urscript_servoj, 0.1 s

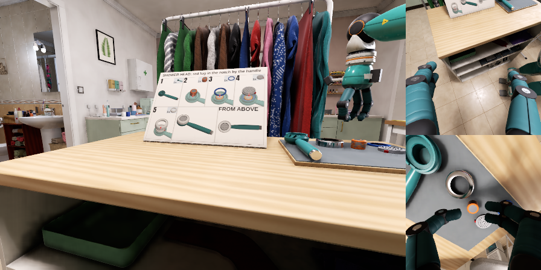R joints -46 79 75 84 -87 97 -100, 222 -712 945, 2 -4 -100, -27 -96 3, 38, tips 0 -28 130, 12 26 131, -12 26 131. L joints 76 70 -10 99 -64 90 -127, 505 188 1088, 10 -75 -66, -100 -7 -6, 126, tips 0 75 145, 12 -74 147, -12 -74 147. Torso joints 399. Base. Head -45 9. Camera 163 -66 984, 70 -70 -16, -71 -71 0
servoj([-0.8031, 1.3745, 1.3099, 1.4670, -1.5179, 1.6927, -1.7372]) # right
rq_move(179) # right
set_thumb([0.000, -0.028, 0.130]) # right
set_index([0.012, 0.026, 0.131]) # right
set_middle([-0.012, 0.026, 0.131]) # right
servoj([1.3181, 1.2169, -0.1701, 1.7213, -1.1140, 1.5651, -2.2198]) # left
rq_move(0) # left
set_thumb([0.000, 0.075, 0.145]) # left
set_index([0.012, -0.074, 0.147]) # left
set_middle([-0.012, -0.074, 0.147]) # left
set_torso([0.399])
set_base([0.000, 0.000, 0.0000])
set_head([-0.7853, 0.1560])

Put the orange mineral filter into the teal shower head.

servoj([-0.7823, 1.3943, 1.2454, 1.4077, -1.4955, 1.6688, -1.7399]) # right
rq_move(177) # right
set_index([0.012, 0.027, 0.131]) # right
set_middle([-0.012, 0.027, 0.131]) # right
